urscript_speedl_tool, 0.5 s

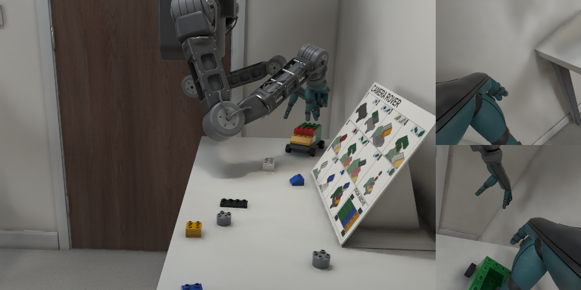R 321 338 1491, -1 100 0, 48 1 88, 62, tips 15 -5 124, 15 101 125, 6 43 75, -10 40 66. L 332 408 1757, 1 100 0, -98 1 18, 96, tips 15 12 123, 21 -106 124, 4 -106 125, -13 -107 122. Base. Camera 449, 0 29 96, 100 -1 0

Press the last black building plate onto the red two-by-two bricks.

speedl(in_tool([-0.002, -0.206, 0.004, -0.07, 0.04, 0.42]), a=5) # right
rq_move(172) # right
set_thumb([0.001, 0.025, -0.030]) # right
set_index([0.002, -0.038, -0.032]) # right
set_middle([0.000, 0.000, 0.000]) # right
set_ring([0.000, 0.000, 0.000]) # right
speedl(in_tool([0.000, 0.000, 0.000, 0.00, 0.00, 0.00]), a=5) # left
rq_move(0) # left
set_thumb([0.000, 0.000, 0.000]) # left
set_index([0.000, 0.000, 0.000]) # left
set_middle([0.000, 0.000, 0.000]) # left
set_ring([0.000, 0.000, 0.000]) # left
set_base([0.000, 0.000, 0.000])
